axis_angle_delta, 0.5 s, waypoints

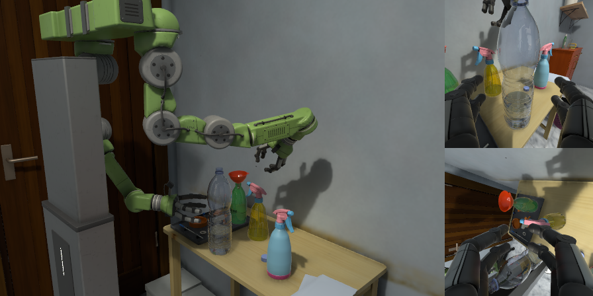R 523 -240 333, 9 69 -72, 20 -72 -67, 32, tips 18 -24 147, 18 24 147, -18 24 146, -18 -24 147. L 292 -121 177, 64 -76 -10, -77 -64 0, 120, tips 18 68 147, 18 -68 146, -18 -68 146, -18 68 146. Base. Camera -505 -1035 681, 69 69 -22, 71 -71 -1

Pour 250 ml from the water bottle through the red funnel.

right gripper: 3.2; thumb: 0.0 0.0 0.0; index: 0.0 0.0 0.0; middle: 0.0 0.1 0.0; ring: 0.0 -0.1 0.0
left position: 1.3 -1.3 0.0; rotation: -0.58 0.81 0.14 0.1; gripper: 12.0; thumb: 0.0 0.0 0.0; index: 0.0 0.0 0.0; middle: 0.0 0.0 0.0; ring: 0.0 0.0 0.0
base: 0.0 0.0 0.0
